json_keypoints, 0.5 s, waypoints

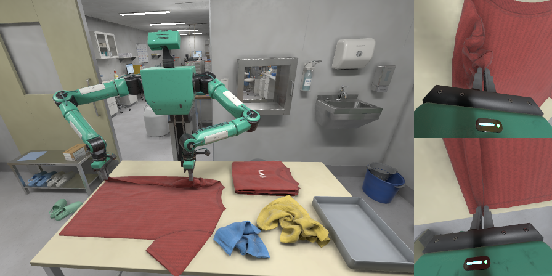R 489 -326 40, 0 0 -100, 100 0 0, 5. L 540 181 80, -1 0 -100, 100 0 -1, 5. Base. Camera 1339 343 679, -90 -8 -42, -7 100 -4
{"right": {"points": [489.8, -325.9, 160.4, 476.6, -325.6, 40.5, 501.9, -325.5, 40.4]}, "left": {"points": [540.6, 180.7, 199.5, 552.4, 180.9, 79.4, 527.2, 181.0, 79.6]}, "base": [0.0, 0.0, 0.000]}

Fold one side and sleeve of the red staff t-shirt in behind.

{"right": {"points": [507.4, -326.4, 148.9, 493.3, -326.0, 29.0, 520.1, -325.9, 28.8]}, "left": {"points": [587.0, 181.9, 164.2, 600.4, 181.5, 44.2, 573.4, 181.5, 44.2]}, "base": [0.2, -0.7, 0.000]}
